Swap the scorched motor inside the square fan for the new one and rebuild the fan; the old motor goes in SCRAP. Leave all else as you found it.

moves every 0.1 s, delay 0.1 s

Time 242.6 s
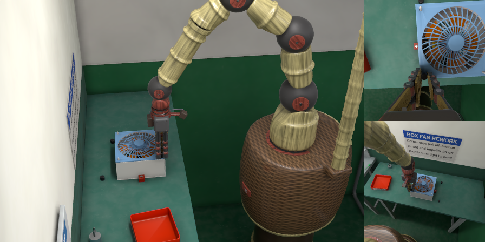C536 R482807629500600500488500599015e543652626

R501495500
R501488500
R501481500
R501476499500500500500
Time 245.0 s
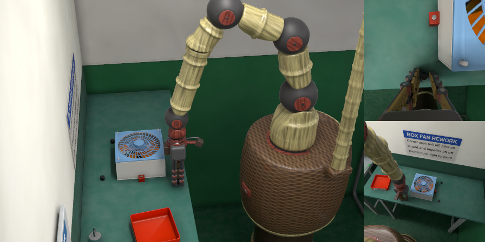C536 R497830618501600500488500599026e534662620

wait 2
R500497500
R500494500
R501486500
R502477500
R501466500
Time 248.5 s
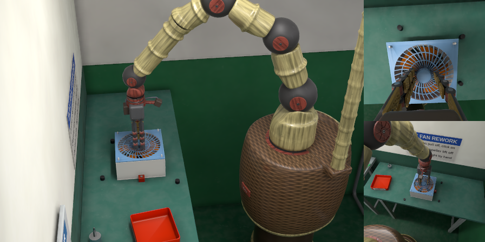C536 R460807647501600500488500599049e530660635

hold
hold
hold
hold
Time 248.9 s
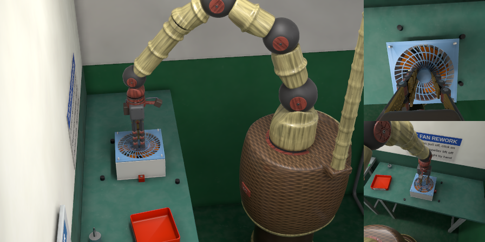C536 R460807647501600500488500599036e530660635

R501498499500500500493
R502498499500499500504
hold
hold
R501496500
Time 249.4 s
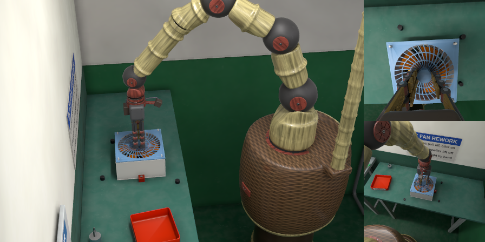C536 R460807647501600500487500599036e530660635

R501492500
R501485500
R501480500
R501482503
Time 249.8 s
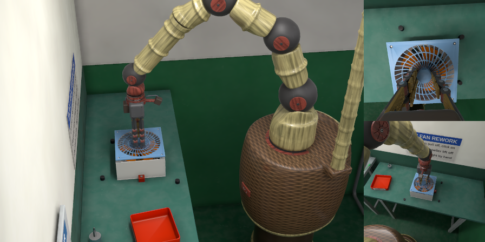C536 R460802647501600500487500599036e533657635

R500488508
R499494519
R496497530
R495498543
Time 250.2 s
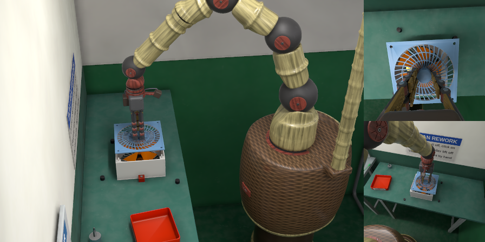C536 R459800654501600500487500599036e533657638

R494498553
R494497559
R494498561
R493500562
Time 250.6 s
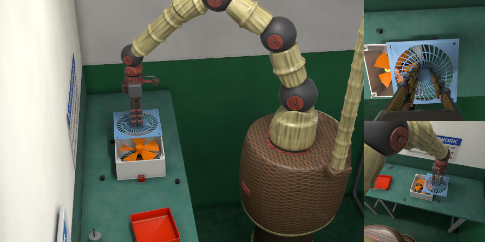C536 R456800677502600499487501599036e530661649

R492504562
R492512562
R493521560
R494531556
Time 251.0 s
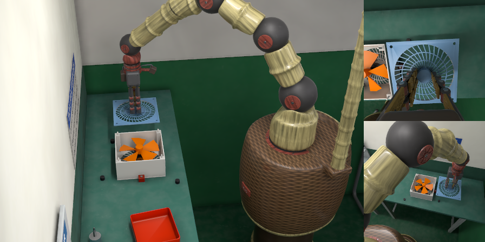C536 R453805703502600499487501599036e526671663

R495537549
R497540537
R498537525
R500531512
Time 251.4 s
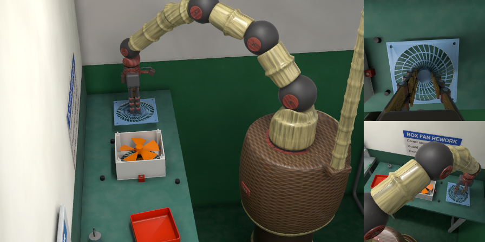C536 R451821719502600499487501599036e520686675

R500522504
R501512499
R501505498501501500512
hold
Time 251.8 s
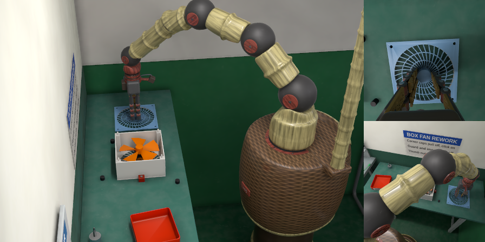C536 R451828721502600500488500599036e518691676

R501499499500500500500
R501498500
hold
hold
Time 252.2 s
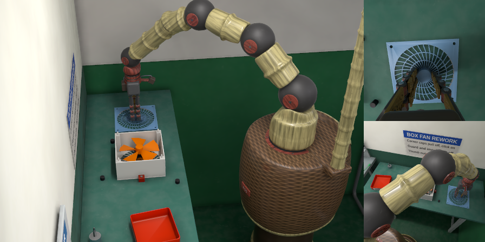C536 R451828721502600500488500599044e518691676

hold
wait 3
R501497499
R501494499500500500493
R501486499
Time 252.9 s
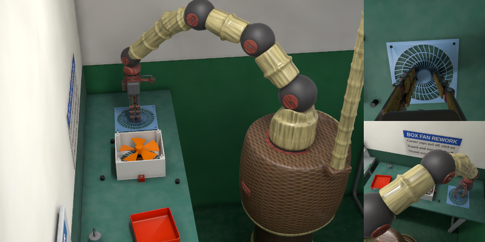C536 R451828720502600500488500599048e518691676

R502477499
R502467495
R503460489
R503458479500500500500
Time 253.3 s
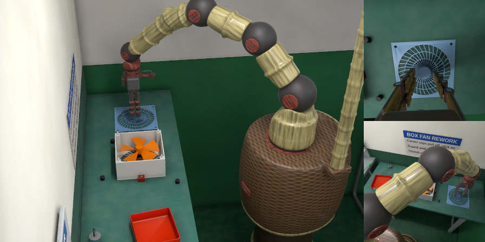C536 R451819719501600500488500599041e521683673

R505462468
R507471456
R508480447
R509490442
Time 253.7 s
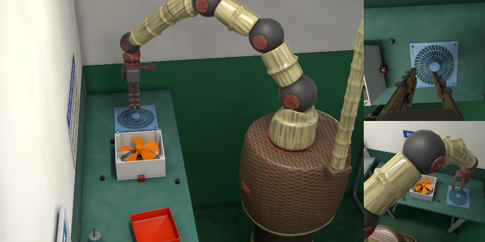C536 R452805705501600501488500599041e526670662

R509495441
R510498440499500500500
R509498440
R509498440
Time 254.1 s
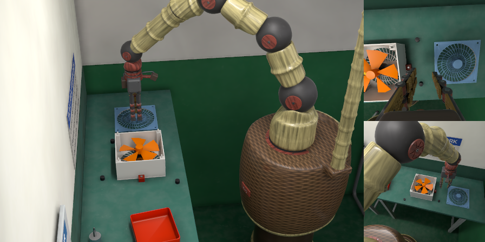C536 R456803681501600501488499599041e529663650

R509499440
R509499444
R509500450
R507503461
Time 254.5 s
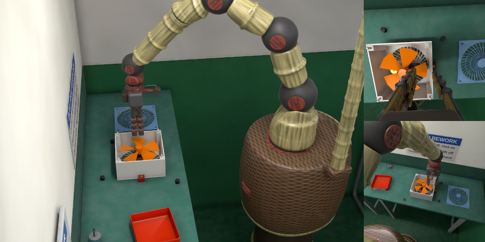C536 R459804657501600501488499599041e531659638

R505507471
R503508483
R502506492
hold
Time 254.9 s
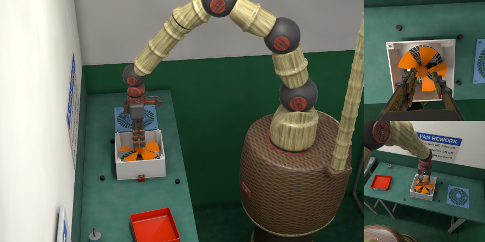C536 R460807647501600501488500599041e530660635

R502499499
hold
R501498499
hold
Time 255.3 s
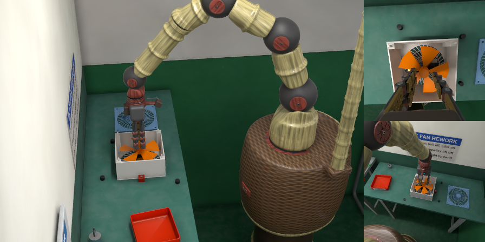C536 R460807647501600500488500599041e530660635

R501500499
R501502499
R501506499
R501509500500500501477
R501508500
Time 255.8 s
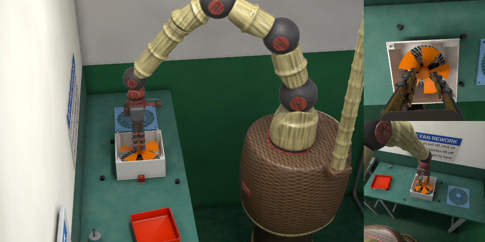C536 R460809646501600500488500599041e529662635

R501504500500500500500
R501500499
R502499499
hold
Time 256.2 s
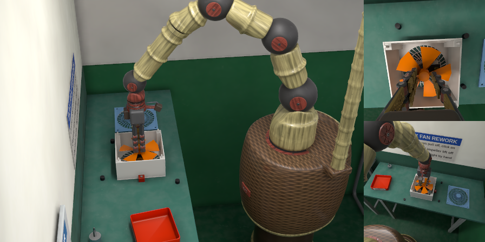C536 R460812646501600500488500599029e528663635

hold
hold
R501496500
R501493500
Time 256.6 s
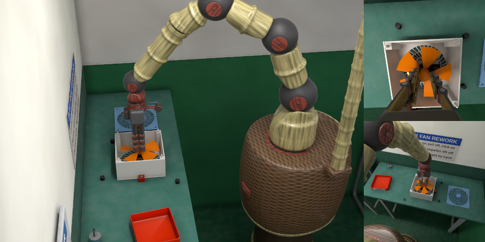C536 R460812646501600500488500599026e528663635

R501484500
R501476499
R500468497500503500500
R500465494500507500500
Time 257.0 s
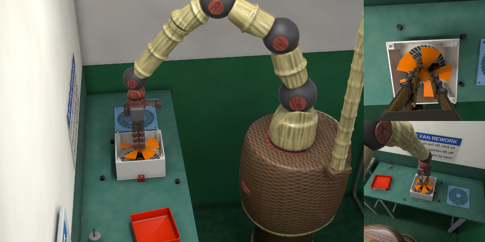C536 R460805646501600500488500599026e532658634

R499469485500518500500
R497477474500529500500
R494487460500539499500
R492494450500545499500
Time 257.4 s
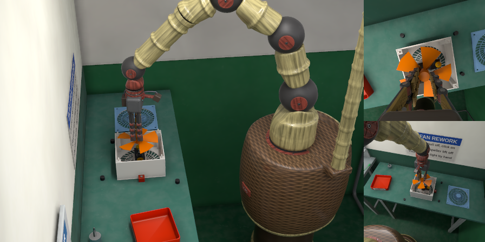C536 R459794639501600500518500598026e536654629

R491498442500548500500
R491499439500548501500
R492502440499549501500
R493507445499548501500
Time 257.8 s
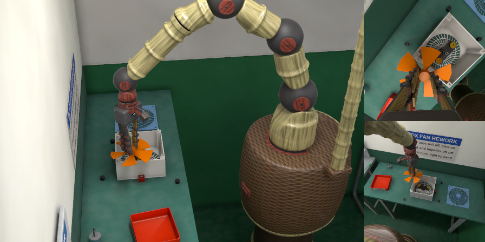C536 R454794616501600501575498566026e533656618

R494517456499543500500
R496527468499536500500
R498537482499524501500
R500542492499513501500
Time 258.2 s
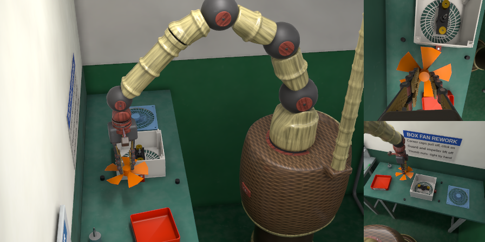C536 R452803599502600501599498515026e527663611

R501543498
R501540500
R501532501
R501523501
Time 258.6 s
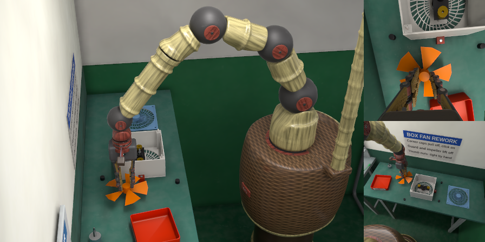C536 R452820597502600500600498508026e519672609

R501512501
R501506501
hold
hold
